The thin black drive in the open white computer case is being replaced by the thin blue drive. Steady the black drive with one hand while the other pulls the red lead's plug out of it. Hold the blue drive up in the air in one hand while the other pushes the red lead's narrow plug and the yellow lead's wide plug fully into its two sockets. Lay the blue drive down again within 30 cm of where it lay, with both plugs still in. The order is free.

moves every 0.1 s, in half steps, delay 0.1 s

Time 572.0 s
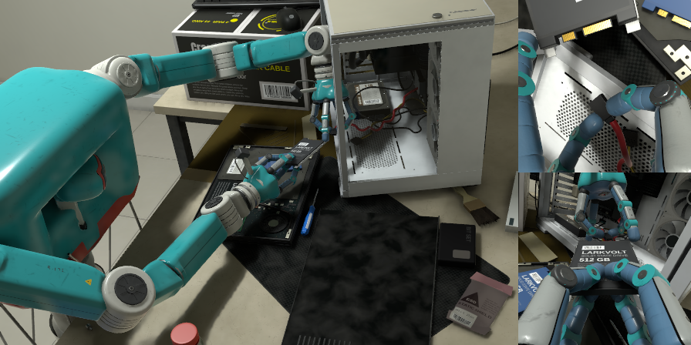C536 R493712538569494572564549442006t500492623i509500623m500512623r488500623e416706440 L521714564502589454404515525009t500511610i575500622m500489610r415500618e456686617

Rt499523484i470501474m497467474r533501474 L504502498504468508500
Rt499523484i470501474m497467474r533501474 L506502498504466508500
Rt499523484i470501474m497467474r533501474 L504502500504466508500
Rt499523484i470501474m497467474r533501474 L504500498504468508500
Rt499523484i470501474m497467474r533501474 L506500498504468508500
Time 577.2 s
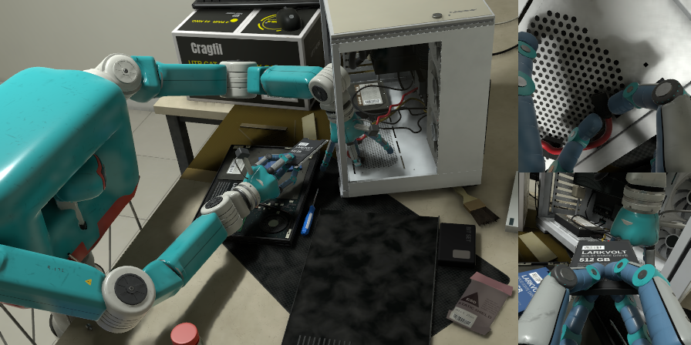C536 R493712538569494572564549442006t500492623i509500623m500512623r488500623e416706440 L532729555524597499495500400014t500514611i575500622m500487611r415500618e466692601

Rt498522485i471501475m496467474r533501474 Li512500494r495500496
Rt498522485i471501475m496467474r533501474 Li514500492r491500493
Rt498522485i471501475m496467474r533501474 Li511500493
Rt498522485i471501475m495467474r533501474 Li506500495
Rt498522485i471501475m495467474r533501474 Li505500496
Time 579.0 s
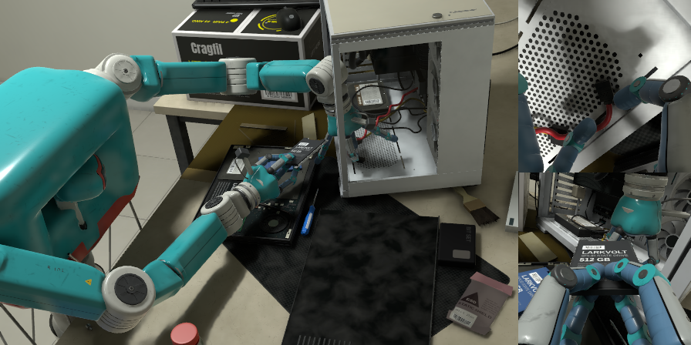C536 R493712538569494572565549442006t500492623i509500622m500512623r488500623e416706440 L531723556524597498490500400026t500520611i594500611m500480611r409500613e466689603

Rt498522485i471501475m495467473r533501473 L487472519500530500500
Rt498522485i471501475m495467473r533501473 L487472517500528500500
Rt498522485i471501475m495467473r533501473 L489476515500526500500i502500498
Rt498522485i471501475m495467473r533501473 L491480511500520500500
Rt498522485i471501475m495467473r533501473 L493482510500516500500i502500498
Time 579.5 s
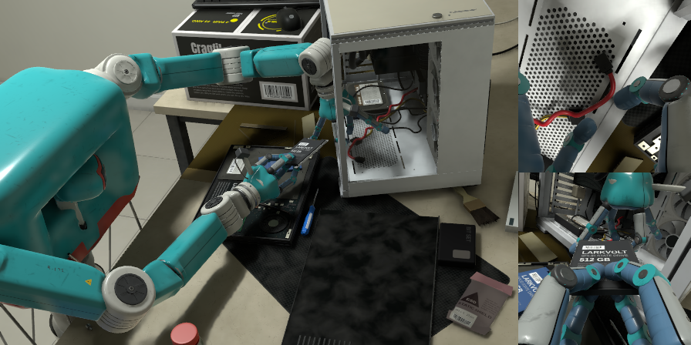C536 R493712538569494572565549442006t500492623i509500622m500512623r488500623e416706440 L527716560523597491464500407026t500520611i593500612m500480611r409500613e463685610

Rt498522485i471501475m495467473r533501473 L494488506500510500500i502500498
Rt498522485i471501475m495467473r533501473 Li502500498
Rt498522486i471501476m495467474r533501474 Li502500498
Rt498522486i471501476m495467474r533501474
Rt498522485i471501475m495467473r533501473 Li507500493r495500495
Rt498522485i471501475m495467473r533501473 Lt500503503i506500495m500497503r496500497
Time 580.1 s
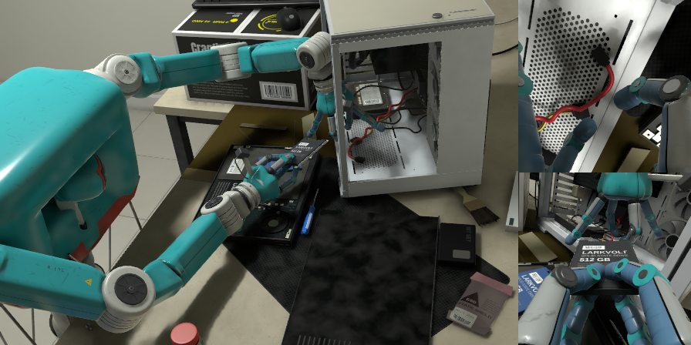C536 R493712538569494572564549442006t500492624i509500622m500512623r488500623e416706440 L527714561522597490457500410026t500520611i590500614m500480611r409500613e462684611

Rt498522485i471501476m495467474r533501474 Lt500514510i499500500m500485510r502500501
Rt498522485i471501476m495467474r533501474 Lt500533514i489500507m500466514r512500507
Rt498522485i471501476m495467474r533501474 Lt500542510i481500511m500454509r518500510
Rt498522485i471501476m495467474r533501474 Lt500538503i483500509r516500509
Rt498522485i471501476m495467474r533501473 Lt500524498m500476498
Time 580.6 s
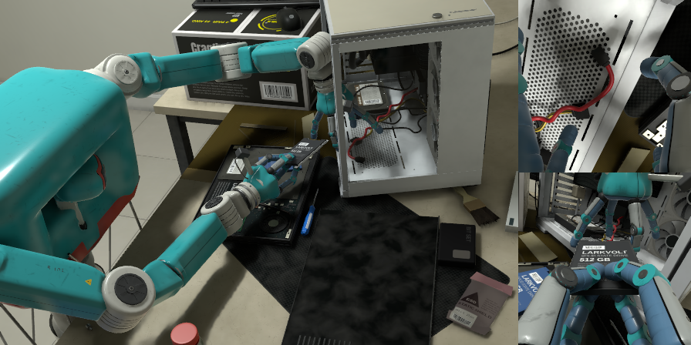C536 R493712538569494572564549442006t500492624i509500622m500512623r488500623e416706440 L527714561522597490457500410109t500561625i578500621m500438625r422500620e462684611

Rt498522485i471501476m495467474r533501473 Lm500489498
Rt498522485i471501476m495467474r533501474
Rt498522485i471501476m495467474r533501474 Li498500501m500499500r502500501
Rt498522485i471501476m495467474r533501474 L496494502500508500500t500494500i494500501m500505500r506500500
Rt498522485i471501476m495467474r533501474 L494490502504518498500t500494500i494500500m500505500r505500500
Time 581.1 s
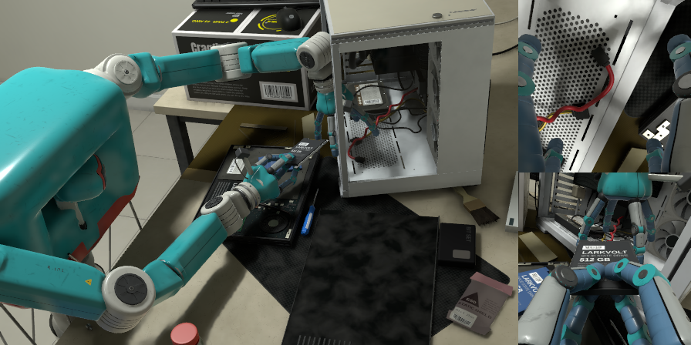C536 R493712538569494572564549442006t500492624i509500622m500512623r488500623e416706440 L527714561522597490456500410126t500572623i572500623m500428623r427500623e462684611

Rt498522485i471501476m495467474r533501473 L490488499506526496500
Rt498522485i472501476m494467474r533501473 L486486499506532494500t500498500i499500500m500501500r502500500
Rt498522485i472501476m494467474r533501474 L486484501508536495500t500494502i490500503m500511503r511500503
Rt498522485i472501476m494467474r533501474 L486484501508536496500t500485502i475500503m500526503r526500503
Rt498521485i472501476m494467473r533501474 L484484499508536496500t500478502i463500501m500537501r537500501
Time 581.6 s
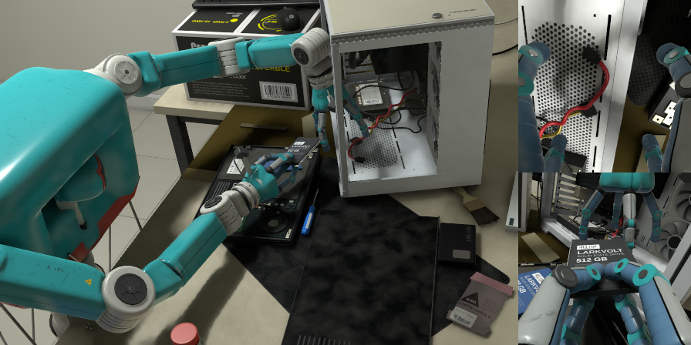C536 R492712539569494572565549442006t500492623i509500622m500512623r488500623e416706440 L524711561523597489433508426111t500562625i563500625m500437625r437500625e461682613

Rt498521485i472501476m495466471r533501474 L484484501508536495500t500483500i471500499m500529499r529500499
Rt498521485i472502476m495466471r533501474 L484484503508536495500t500515497i519500497m500481497r481500497
Rt498521486i472502476m495466471r533501474 L486486503508536496500t500525495r471500497
Rt498521486i472502476m494467473r533502474 L484486501510538497500t500529494
Rt498521486i472502476m494467472r533502474 L484486501510538497500t500523493
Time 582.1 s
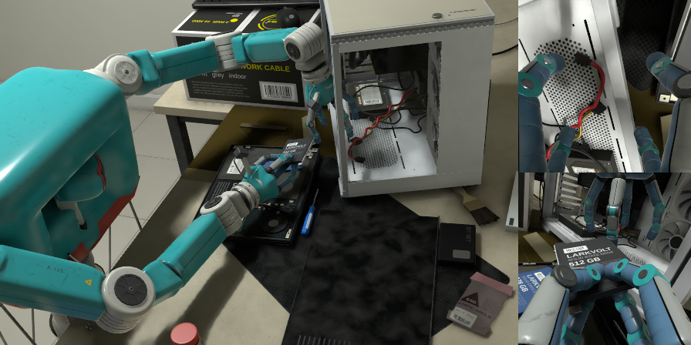C536 R492712539568494573566549443006t500492623i509500622m500512623r489500623e416706440 L521708561524597489414516452102t500558624i558500625m500442625r443500625e460679616

Rt498521486i472502476m494467472r532502474 L482486499508538496500t500520494
Rt498521486i472502476m494466472r532502475 L482484499508536496500t500517494m500498499
Rt498521486i472502476m494466472r532502475 L482482501508536496500
Rt498521486i472502477m494466472r532502475 L484480499508538496500t500512495r499500500
Rt498521486i472502477m494466471r532502475 L482480501508538498500t500511496
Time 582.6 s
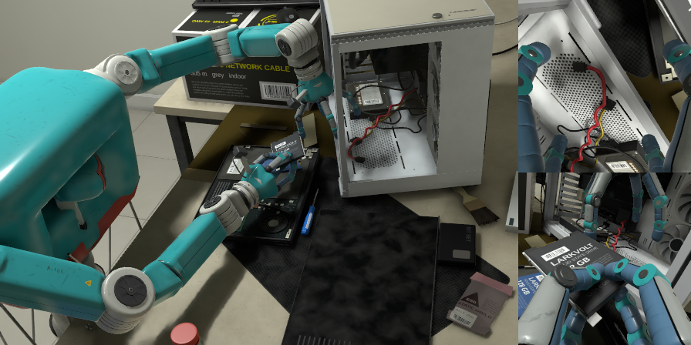C536 R492711539568494573566549443006t500492623i509500622m500512624r489500622e416706440 L518704561526596489404524486123t500571621i565500623m500435623r436500623e458675618

Rt498521486i472502477m494466472r532502475 L486482499508536496500t500496502
Rt498521485i472502477m494466471r532502474 L486486499508536496500t500489505
Rt498521486i472502478m494466472r532502475 L486486497508536496500t500488505
Rt498521486i472502477m494466471r532502475 L484490495508534496500
Rt498521486i472502477m494466471r532502475 L485492491508534495500t500496501
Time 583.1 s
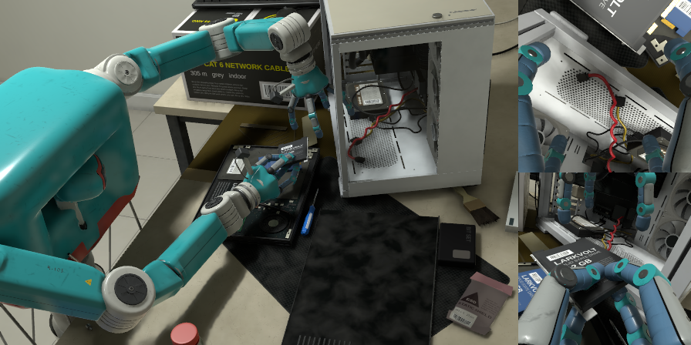C536 R493712538569494572565549442006t500492623i509500622m500512624r489500623e416706440 L514701561525596489406527522120t500568623i565500623m500435623r435500623e457672620

Rt497521485i472502477m494466471r532502475 L483494489508536495500
Rt497521486i472502478m494466471r532502475 L483496489508536496500
Rt497521486i473502478m494466471r532502475 L483496489506534496500
Rt497521486i473502478m494466471r532502475 L483494489506534494500
Rt497521486i473502478m494466471r532502475 L483496489508534495500
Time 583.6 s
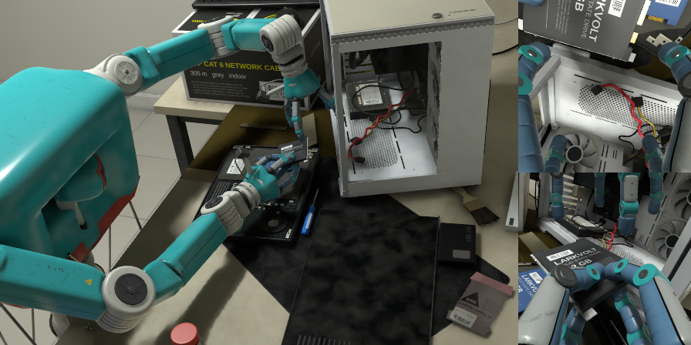C536 R493712538569494572565549442006t500492623i509500622m500512624r489500623e416706440 L510700557525596487420528553117t500565623i565500623m500435623r435500623e457671621

Rt497521486i473502478m494466471r532502475 L483496489508534496500
Rt497521486i473502478m494466471r532502475 L483496489508536496500
Rt497521486i473502478m494466471r532502475 L483496489508536495500
Rt497521486i473502478m494466471r532502476 L483496487508534495500
Rt497521486i473502478m494466471r532502476 L483496487508534495500
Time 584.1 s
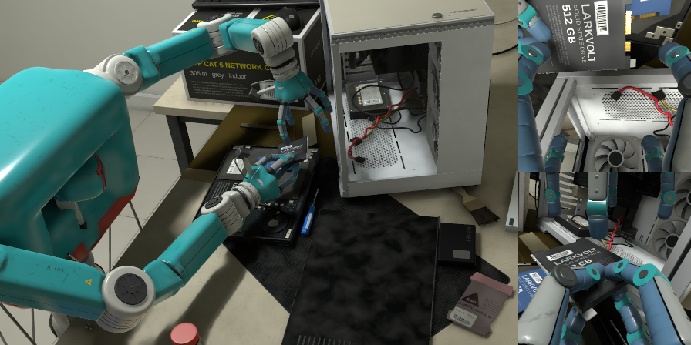C536 R493712538569494572565549442006t500492623i509500622m500512624r489500623e416706440 L505700554525596486444526579117t500565623i565500623m500435623r435500623e457670621

Rt497521486i473502478m494466470r532502475 L483496487508534496500
Rt497521485i473502478m494466470r532502475 L483494489508534496500
Rt497521486i473502478m494466470r532502475 L483494489508536495500
Rt497521486i473502478m494466470r532502475 L483496489508536495500
Rt497521485i473502478m494466470r532502475 L483496489506532496500
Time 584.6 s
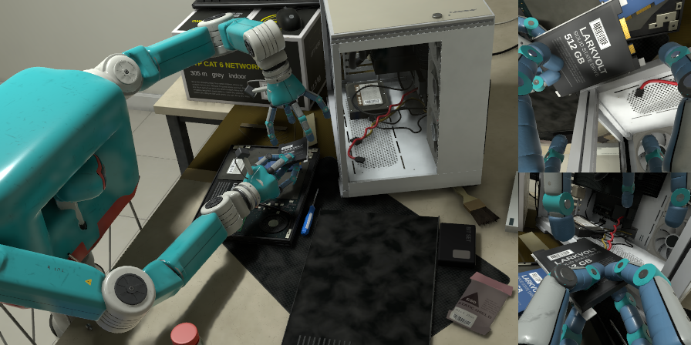C536 R493712538569494572565549442006t500492623i509500622m500511624r489500623e416706440 L501699551525596486475521595117t500565623i565500623m500435623r435500623e457669620

Rt497521485i473502478m494466470r532502475 L485496489506528496500
Rt497521486i473502478m494466470r532502475 L489496491506524496500
Rt497521486i473502478m494466470r532502475 L490496493504520498500
Rt497521486i473502479m494466470r532502475 L492498498502512498500
Rt497521486i473502479m494466470r532502476
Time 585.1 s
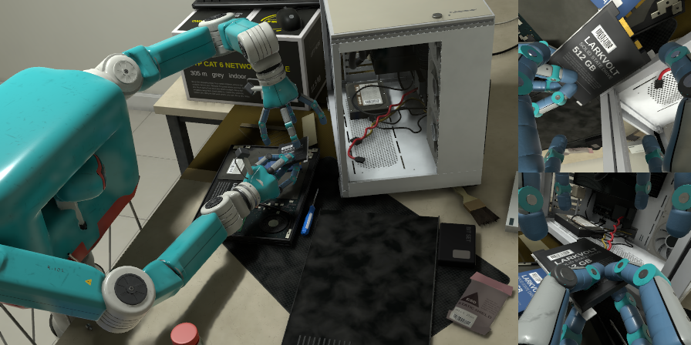C536 R493712538569494572564549442006t500492623i509500622m500511624r489500623e416706440 L498699548524596485499516599117t500565623i565500623m500435623r435500623e458669620

Rt497521486i473502479m494466470r532502476
Rt497521486i473502479m494466470r532502476 L500496500500500500500
Rt497521486i473502479m494466470r532502475
Rt497521486i473502479m494466470r532502475 Lt500501500i502500500m500499500r499500500
Rt497521486i473502479m494466470r532502475 L496500502500496502500t500508500i508500500m500493500r493500500
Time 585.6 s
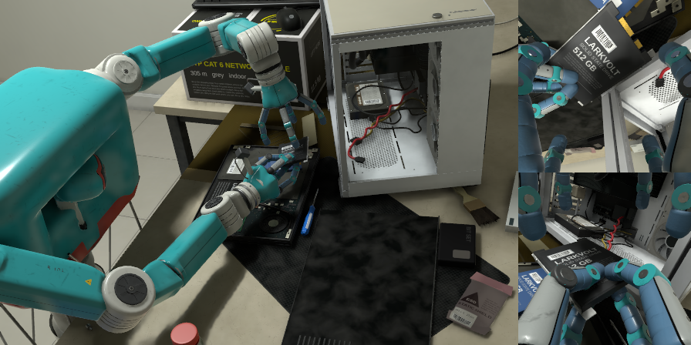C536 R493712538569494572565549442006t500492623i509500622m500511624r489500623e416706440 L498699548525596485500516599117t500565623i565500623m500435623r435500623e458669620

Rt497521486i473502479m494466469r532502475 L494502502500488502500r493500500
Rt497521486i473502479m494466469r532502475 L490504503498482502500
Rt497521486i473502479m494466469r532502475 L488504503496480504500m500498500
Rt497521485i474502479m494466469r532502475 L488504503498478504500
Rt497521485i474502479m494466469r531502475 L490504503498476504500
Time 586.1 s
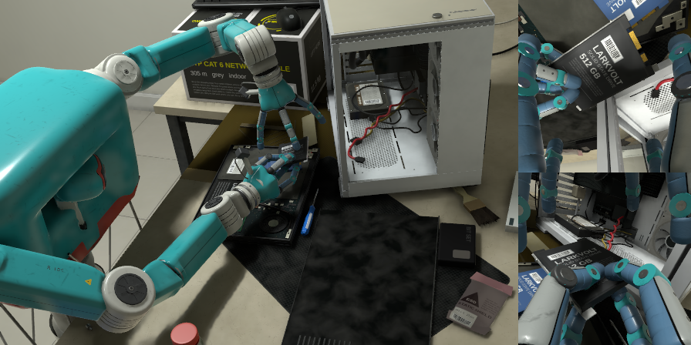C536 R493712538569494572565549442006t500492623i509500622m500511623r489500623e416706440 L496700549524596487485517597126t500573623i573500623m500427623r427500623e457669620

Rt497521486i474502479m494465469r531502475 L490508501498478504500
Rt497521486i474502479m494465469r531502475 L490510503498478504500
Rt497521486i474502479m494465469r531502475 L494518502498484504500
Rt497521486i474502479m494465469r531502475 L502528498498492502500
Rt497521486i474502480m494465469r531502476 L504530496
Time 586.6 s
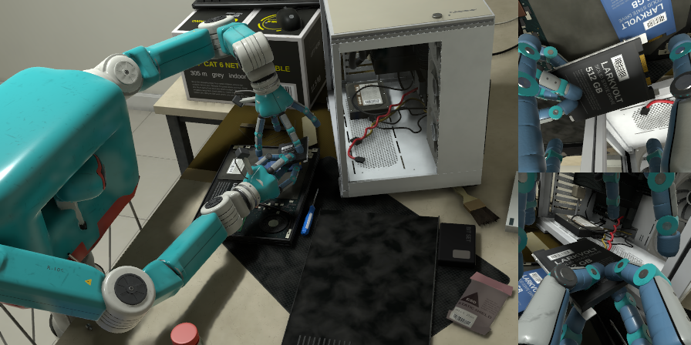C536 R493712538569494572565549442006t500492623i509500622m500511623r489500623e416706440 L494705549523597489467518593126t500573623i573500623m500427623r427500623e457671620

Rt497521486i474502480m494465469r531502476 L504524498
Rt497521486i474502480m494465469r531502476 L504520498500500500500
Rt497521486i474502480m494465469r531502476 L504514498
Rt497521486i474502480m494465469r531502476 L500508498
Rt497521486i474502480m494465469r531502476
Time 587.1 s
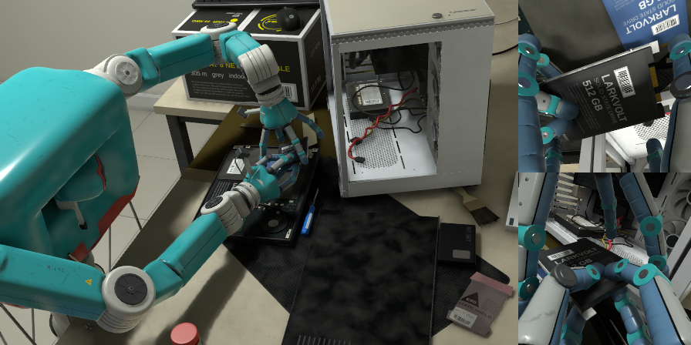C536 R493712538569494572564549442006t500492623i509500622m500511623r489500623e416706440 L495711548523597489466518592126t500573623i573500623m500427623r427500623e457675620

Rt497521486i474502480m494465469r531502476
Rt497521486i474502480m494465469r531502476
Rt497521486i474502480m494465469r531502476 Lt500499500i499500500m500501500r501500500
Rt497521486i474502480m494465469r531502476 Lt500495500i495500500m500505500r505500500
Rt497521486i474502480m494465469r531502476 Lm500505500r505500500
Rt497521485i474502480m494465468r531502475 Lt500496500m500505500r505500500
Rt497521485i474502480m494465468r531502475 Lt500497500i497500500m500504500r505500500
Rt497521486i474502480m494465468r531501476 Lt500497500i496500500m500505500r505500500
Rt497521486i474502480m494465468r531501476 Lt500497500m500499500r504500500
Rt497521486i474502480m494465468r531501476 Lt500497499i497500499m500499500r504500499
Rt497521486i474502480m494465468r531501476 Lt500497500i497500500r504500500
Rt497521486i474502480m494465468r531501476 Lt500497500i496500500r505500500
Rt497521486i474502481m494465468r531501476 Lt500497500i496500500r505500500
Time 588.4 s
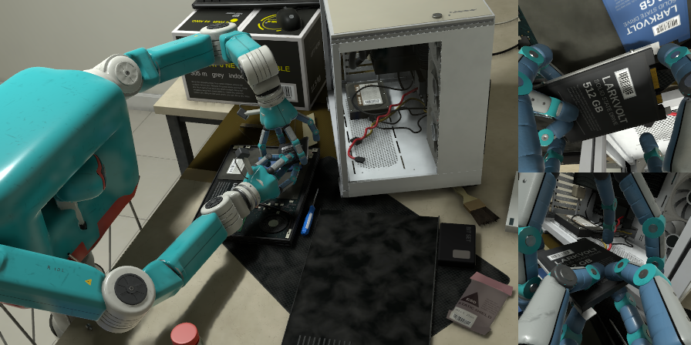C536 R493712538569494572564549442006t500492623i509500622m500511623r489500623e416706440 L495712548523597489466518592118t500563623i562500624m500432623r441500623e457675620

Rt497521486i474502481m494465468r531501476 Lt500497500i496500500r505500500
Rt497521486i474502481m494465468r531501476 L500498500t500497500i496500500r505500500
Rt497521486i474502481m494465468r531501476 Lt500497500i496500500r505500500
Rt497521486i474502481m494465468r531501476 Lt500502500i496500500r505500500
Rt497521486i474502481m494465468r531501476 Li496500500r505500500
Rt497521486i475502481m494465468r531501476 Li496500500r505500500
Rt497521486i475502481m494465468r531501476 Li496500500r505500500
Rt497521486i475502481m494465468r531501476 Li496500500r505500500
Rt497521486i475502481m494465468r531501476 Li496500500r505500500
Rt497521486i475501481m494465468r531501476 Li495500500r505500500
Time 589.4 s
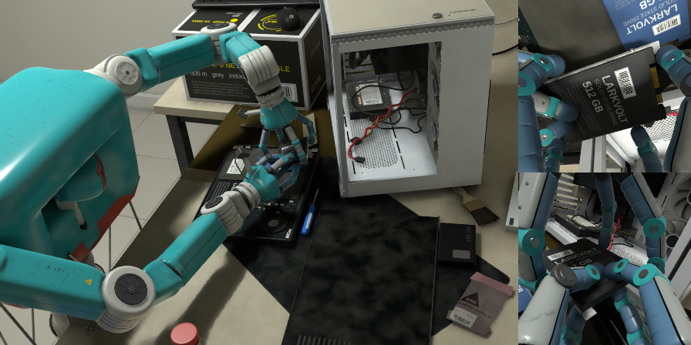C536 R493712538569494572565549442006t500492623i509500622m500511623r489500623e416706440 L495712548523597489466518592117t500563623i551500623m500432623r455500623e457675620

Rt497521486i475501481m494465468r531501476 Lr505500500
Rt497521486i475501481m494465467r531501476 Li495500500r501500500
Rt497521486i475501481m494465467r531501476 Li495500500
Rt497521486i475501481m494465467r531501476 Lt500492501i494500500m500507502r506500500
Rt497521486i475501481m494465467r531501476 Lt500484500i484500498m500519503r517500497
Rt497521486i475501481m494465467r531501476 Lt500477500i475500495m500530503r526500494
Rt497521486i475501481m494465467r531501476 Lt500478499i473500494m500531502r528500492
Rt497521486i475501481m494465467r531501476 Lr523500493
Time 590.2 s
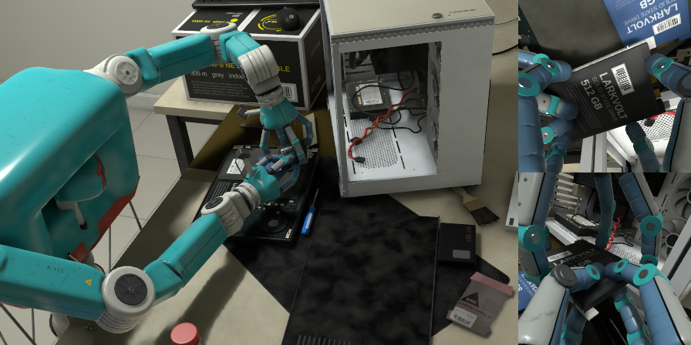C536 R493712538569495572565549442006t500492623i509500622m500511623r489500623e416706440 L495711548523597489467519593091t500547624i543500623m500443625r465500622e457675620

Rt497521486i474501481m494465467r531501476 Li477500495r519500494
Rt497522486i474501481m494465467r531501476
Rt497522485i474501480m494465467r531501476
Rt497522485i474501480m494465467r531501476 Lt500499500r518500495
Rt497522485i474501480m494465467r531501476
Rt497522485i474501480m494465467r531501476
Rt497522485i474501480m494465467r531501476
Rt497522485i474501480m494465467r531501476
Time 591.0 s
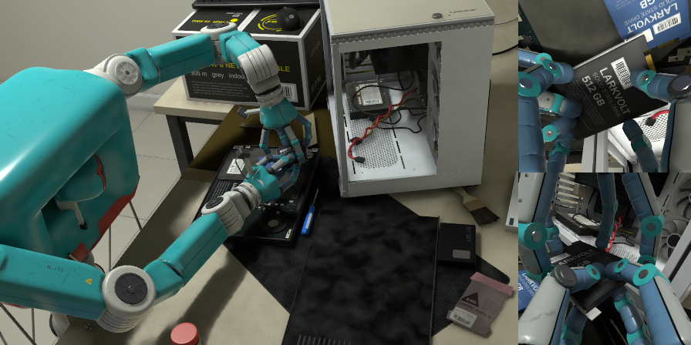C536 R493712538569495572565549442006t500492624i509500623m500511623r489500623e416706440 L495711548523597489467518593079t500538623i543500623m500445626r466500622e457675620

R498496500500500500500t497522485i474501480m494465467r531501476 L498498500500500500500
Rt497522485i474501480m494465467r531501476
Rt497522485i474501480m494465467r531501476
Rt497522485i474501480m494465467r531501476
Rt497522485i474501480m494465467r531501476
Rt497522485i474501480m494465467r531501476
Rt497522485i474501480m494465467r531501476
Rt497522485i474501480m494465467r531501476
Rt497522485i474501480m494465467r531501476
Rt497522485i474501480m494465467r531501476
Rt497522485i474501480m494465467r531501476
Rt497522486i474501481m494465467r531501477
Rt497522486i474501481m494465467r531501477
Rt497522485i474501480m494465466r531501476
Rt497522485i474501480m494465467r531501476
Rt497522485i474501480m494465467r531501476
Rt497522485i474501480m494465467r531501476
Rt497522485i474501481m494465467r531501477
Rt497522485i474501481m494465467r531501477
Rt497522485i474501481m494465467r531501477
Rt497522485i474501480m494465467r531501477
Rt497522485i474501480m494465467r531501477
Rt497522485i474501480m494465467r531501477
Rt497522485i474501480m494465467r531501477
Rt497522485i474501480m494465467r531501477
Rt497522485i474501481m494465467r531501477
Rt497522485i474501481m494465467r531501477
Rt497522485m494465467r531501477
Rt497522485m494465467r531501477
Rt497522485m494465467r531501477
Rt497522485m494465467r531501477
Rt497522485m494465467r531501477
Rt497522485m494465467r531501477
Rt497522485m494465467r531501477
Rt497522485m494465467r531501477
Rt497522485m494465467r531501477
Rt497522485m494465467r531501477
Rt497522485m494465467r531501477
Rt497522484m494465466r531501477
Rt497522484m494465466r531501477
Rt497522485m494465466r531501477
Rt497522485m494465466
Rt497522485m494465466
Rt497522485m494465466
Rt497522485m494465466
Rt497522485m494465466
Rt497522485m494465466
Rt497522485m494465466
Rt497522485i474501480m494465466
Rt497522485m494465466
Rt497522485m494465466
Rt497522485m494465466
Rt497522485m494465466
Rt497522485m494465466 L498498500500500500500
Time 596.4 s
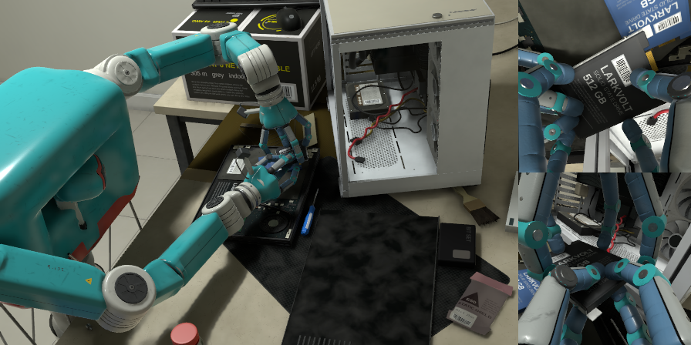C536 R493712539568496573565548442006t500492624i509500623m500511623r489500623e416705440 L495711548522597488468518593076t500538623i542500623m500448626r467500622e457675619

Rt497522485m494465466
Rt497522485m494465466
R500498500t497522485m494465466
Rt497522485m494465466 L498498500500500500500
Rt497522485m494465466
Rt497522485m494465466
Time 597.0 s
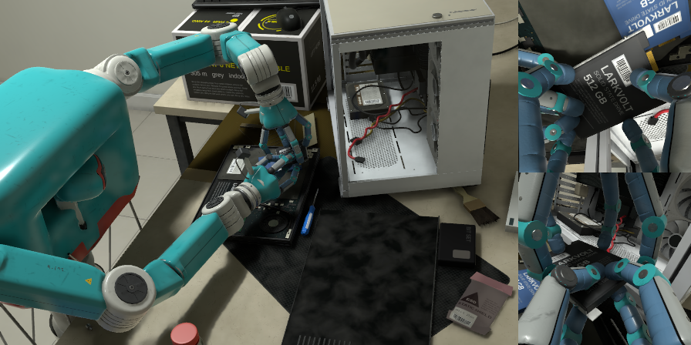C536 R493712539568495573565549442006t500492624i509500623m500511623r489500623e416705440 L495711547522597489470518594075t500538623i541500623m500449626r467500622e457675619

Rt497522485m494465466
Rt497522485m494465467r530500478 Lt500501501i479500496r516500495
Rt497522485m494465467 Lt500509503i492500501m500506501r503500501
Rt497522485m494465467 Lt500522503i515500503m500490500r480500504
Rt497522485m494465467 Lt500531500i526500501m500480498r464500502
Rt497522485m494465466 Lt500524498i530500499m500479496r464500499
Rt497522485m494465467 Lt500514497i522500497m500486496r474500496
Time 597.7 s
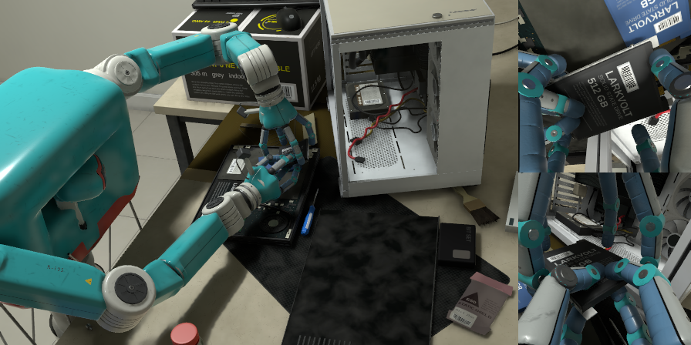C536 R493712538569495572565549442006t500492624i509500623m500511623r489500623e416705440 L495711548522597489469518594113t500563626i557500626m500437626r444500627e457675619

Rt497522485m494465467 Lt500506498i510500497m500495498r490500497
Rt497522485m494465467
Rt497522485m494465467 Lt500501500
Rt497522485m494465467
Rt497522485m494465467 Lt500499500
Rt497522485m494465467
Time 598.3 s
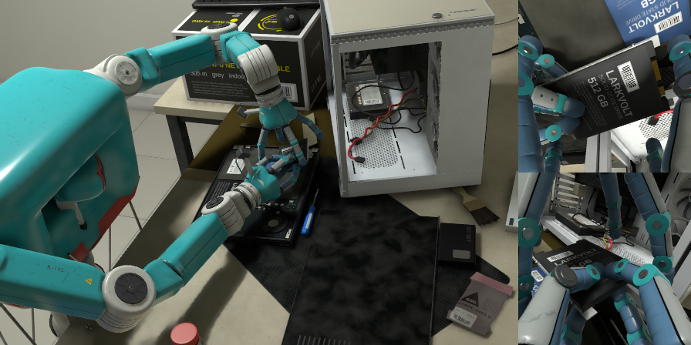C536 R493712539569495572565549442006t500492624i509500623m500511623r489500623e416706440 L495711547522597489469518593126t500572623i572500623m500428623r428500623e457675619

Rt497522485m494465467
Rt497522485m494465467
Rt497522485m494465467
Rt497522485m494465467
Rt497522485m494465467
Rt497522485m494465467
Rt497522485m494465467
Rt497522485m494465467
Rt497522485m494465467
Rt497522485m494465467
Rt497522485m494465467
Rt497522485m494465467
Rt497522485m494465467
Rt497522485m494465467
Rt497522485m494465467 L500498502
Rt497522485m494465467 L500500504498496498500
Rt497522485m494465467 L502504506496494498500
Rt497522485m494465467 L502506504496496498500
Rt497522485m494465467 L502504502496498498500
Rt497522485m494465467 L500504502496498498500
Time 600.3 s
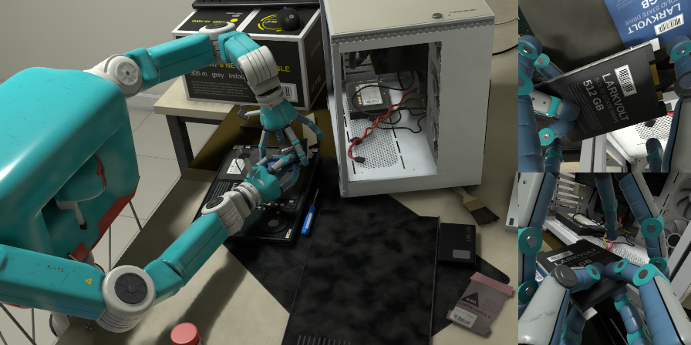C536 R493712539569495572565549442006t500492624i509500623m500511623r489500623e416706440 L496712548524596487467521592126t500572623i572500623m500428623r428500623e456675621

Rt497522485m494465467 L498504502496498498500
Rt497522485m494465467
Rt497522485m494465467 L500498502498500500500
Rt497522485m494465467
Rt497522485m494465467
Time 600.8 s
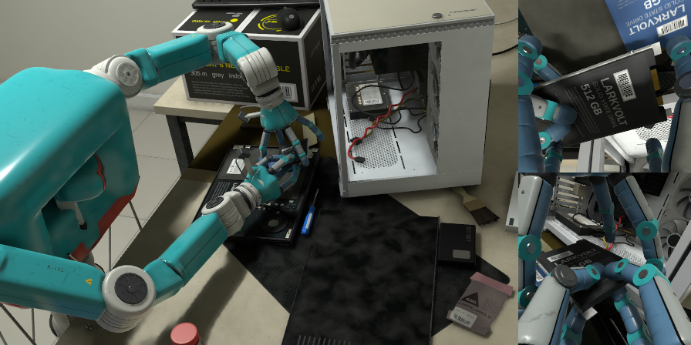C536 R493712539569495572565549442006t500492624i509500623m500511623r489500623e416706440 L496713549525596485466524591126t500572623i572500623m500428623r428500623e454675622

Rt497522485m494465467 L498498500502502500500t500495500i494500500m500505500r505500500
Rt497522485m494465467 L500500498504508500500
Rt497522485m494465467 L504500496504512498500t500495500i494500500m500505500r505500500
Rt497522485m494465467 L502500498t500497500i495500500m500499500r504500500
R498496500t497522485m494465467 L500498500502502500500t500497500i494500500r505500500
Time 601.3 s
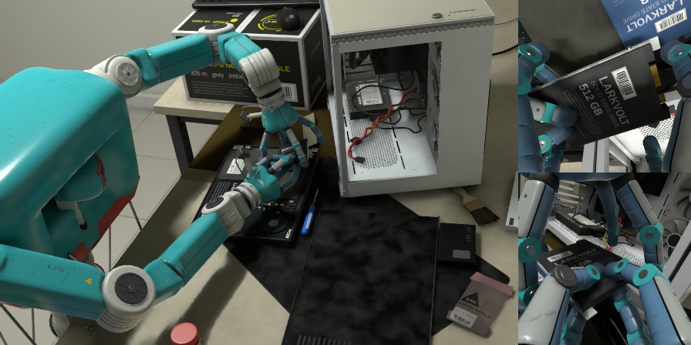C536 R493712539569495572565549442006t500492624i509500623m500511623r489500623e416706440 L496714548525596485471522593120t500566623i565500623m500433623r433500623e455676621

Rt497522485m494465467 Li494500500
Rt497522485m494465467 Lt500497500i495500500m500499500r504500500
Rt497522485m494465467 Lt500497500i494500500r504500500
Rt497522485m494465467 Lt500497500i494500500r504500500
Rt497522484m494465467 Lt500498500i494500500r504500500
Rt497522484m494465467 Lt500498500i494500500r504500500
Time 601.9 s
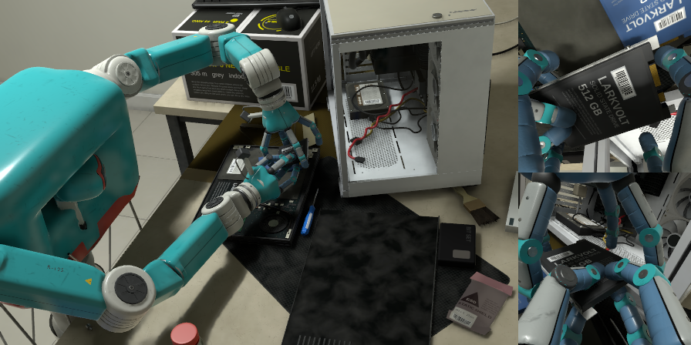C536 R493712538569495572565549442006t500492624i509500623m500511623r489500623e416706440 L496714548524596486472521594118t500561623i556500623m500430623r441500623e455676621

Rt496522485m494465467 Lt500498500i494500500r504500500
Rt496522485m494465467 Lt500498500i494500500r504500500
Rt496522485m494465467 Lt500497500i494500500r504500500
Rt496522485m494465467 Lt500502500i494500500r505500500
Rt496522484m494465467 Li500500501r505500500
Rt496522484m494465467 Lr505500500
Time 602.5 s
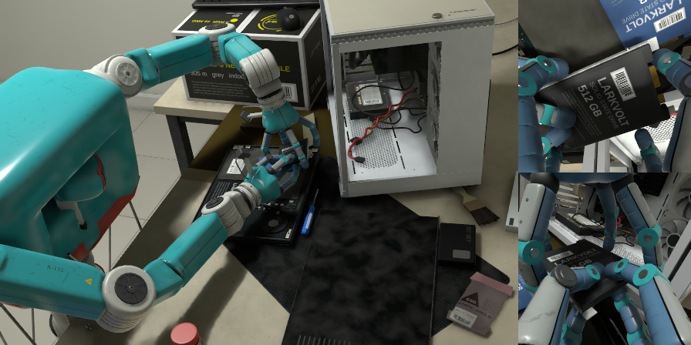C536 R493712538569495572565549442006t500492624i509500623m500511623r489500623e416706440 L496714548524596486472521594117t500560623i548500623m500430623r449500623e455676621

Rt496522485m494465467 Li501500500r505500500
Rt496522485m494465467 Lr505500500
Rt496522485m494465467 Li501500500r505500500
Rt496522485m494465467 Lr505500500
Rt496522485m494465467 Lr505500500
Rt496522485m494465467 Lr505500500
Rt496522485m494465467 Lr505500500
Rt496522485m494465467 Li501500500r505500500
Rt496522484m494465467 Lr505500500
Rt496522484m494465467 Lt500494500i497500500m500504501r504500499
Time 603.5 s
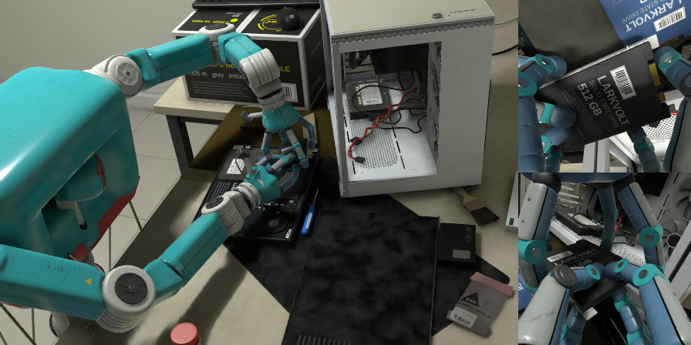C536 R493712538569495572565549442006t500492623i509500623m500511623r489500623e416706440 L496714548524596486472521594116t500560623i551500624m500430623r461500623e455676621

Rt496522484m494465467 Lt500489500i490500499m500511503r509500498
Rt496522485m494465467r530499478 Lt500486500i484500498m500518504r515500496
Rt497522485m494465467r530499478 Lt500487500i483500498m500517503r517500496
Rt497522485m494465467r530499478 Lt500486500i481500498m500519503r519500495
Rt497522485i474499480m494465467r530499478
Rt497522485i474499480m494465467 Lt500487500m500511502r518500495
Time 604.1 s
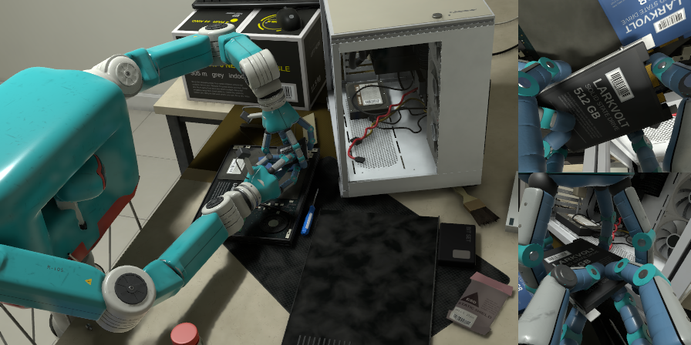C536 R493712538569495573565549442006t500492623i509500623m500511623r489500623e416705440 L496714548524596486472520594099t500554623i545500623m500442626r465500623e455676621

Rt497522485i474499480m494465467 Lm500507501
Rt497522485i474499480m494465467
Rt497522485i474499480m494465467
Rt497522485i474499480m494465468r529499479 Li484501498r516501495
Rt497522485i474499480m494465468r529499479 Li484502498m499507501r516502495
Rt498520487i476499482m496466470r527499481 Li484502498m499507501r516502495
Rt499510495i488500493m498483490r513500493 Li484502498m499507501r516502495
Rt500499500i501500500m500501500r500500501 Li484502498m499507501r516502495
Rt500498500i502500500m500502500r498500500 Li484503498m499507501r516503495
Rt500497500i503500500m500502500r497500500 Li484503498m499507501r514503496
Rt500496500i504500500m500502499r497500499 Li484503497m499509501r505503499
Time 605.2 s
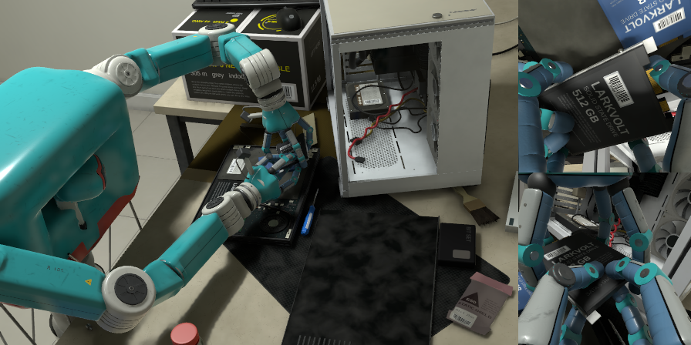C536 R493712538569495572565549442011t500489624i511500623m500514624r487500624e416706440 L496714548524596486472521594096t500551623i544500623m500442626r473500620e455676621

Rt500490499i509500500m500507499r492500499 Li483503497r502503500
Rt500490499i510500500m500507499r491500499 Li484503497r502503500
Rt500491499i509500500m500504500r495500500 Li487503498r503503500
Rt500498500i503500500r499500501 Li489503498r505503499
Rt500501500i499500500 Li489503498r505503499
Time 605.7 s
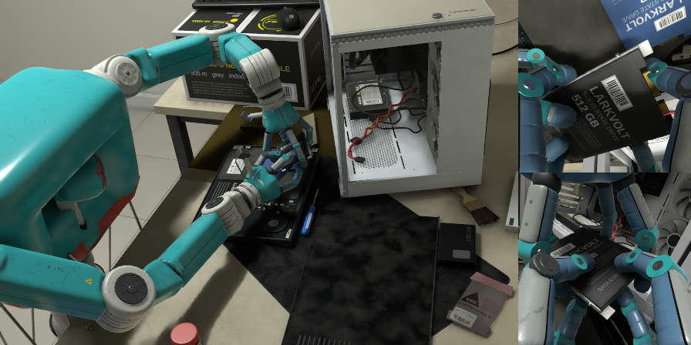C536 R493712538569495572565549442029t500478623i522500623m500520623r479500623e416706440 L496714548524596486472521594094t500549623i540500623m500441626r472500621e456676621

Rt500503500 Li489503498r505503499
Rr501500500 Li489503498r505503499
Li489503498r504503499
Li489503498r504503499
Li489503498r504503499
Li489503498r504503499
R492496494 Li489503498r504503499
R485498485 Li489503498r504503499
R479500479 Li489503498r504503499
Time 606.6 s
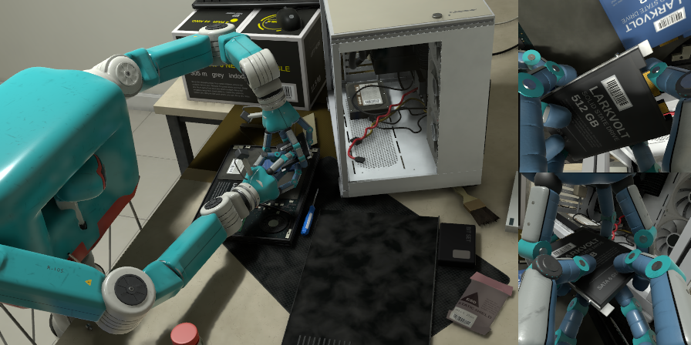C536 R492712538569495572565549442026t500481623i520500623m500520623r480500624e416706439 L496714548524596486472521594094t500549623i540500623m500441626r472500621e455676621

R474500474 Li489503498r504503499
R468498470 Li489503498r504503499
R466498466 Li489503498r504502499
R464496464500502498500 Li489503498r504502499
R464496464 Li489503498r504502499
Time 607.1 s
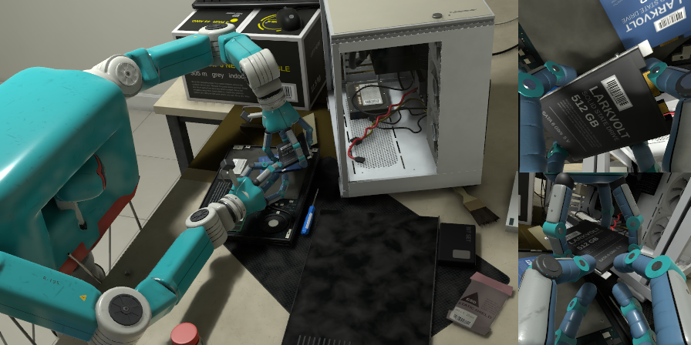C536 R484713529569495572565549441026t500481623i520500623m500520623r480500624e416706428 L496714548524596486472521594094t500549623i540500623m500441626r472500621e455676621

R476496474502502500500 Li489503498m501510501r504502499
R491498491 Li489503498m501510501r504502499
Li489503498m501510501r504502499
Li489503498m501510501r504502499
R498496500 Li489503498r504502499
L502496504500492500500i489503498r504502499
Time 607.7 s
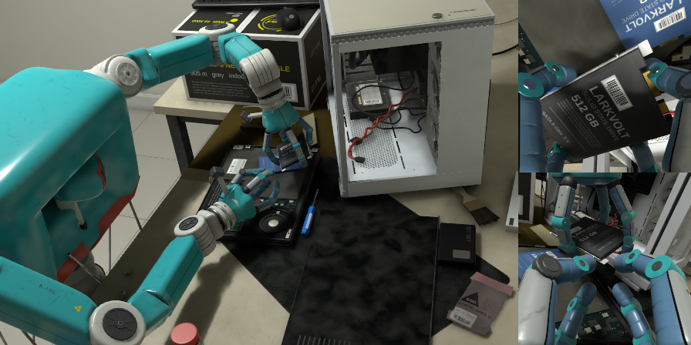C536 R480712525570494571564549441026t500481623i520500623m500520623r480500624e414707421 L496714548524596486472521594094t500549623i540500623m500441625r472500621e455676621

L507494510502482500500i489503498r504502499
L511494515504474502500i489503498r504502499
L515494515504468502500i489503498r504502499
L515492515504466502500i489503498r504501499
L515492517504466502500i489503498r504501499
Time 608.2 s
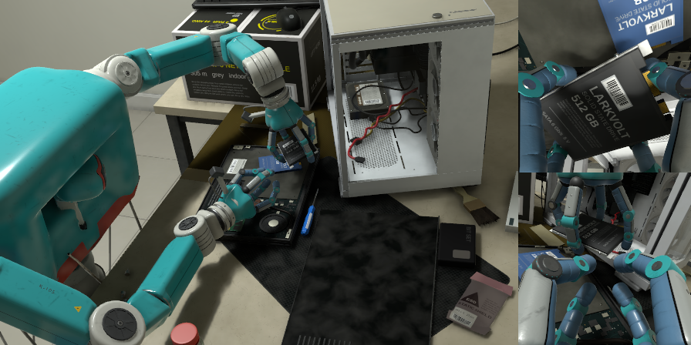C536 R480712525570494571564549441026t500481623i520500623m500520623r480500624e414707421 L499713551525597493454518587094t500549623i540500623m500442625r472500621e457676620

L519494515500466500500i489503498r504501499
L525498514496466500500i489503498r504501499
L527498512494466500500i489503498r504501499
L529498510492466500500i489503498r504501499
L529500510492468498500i489503498r504501499
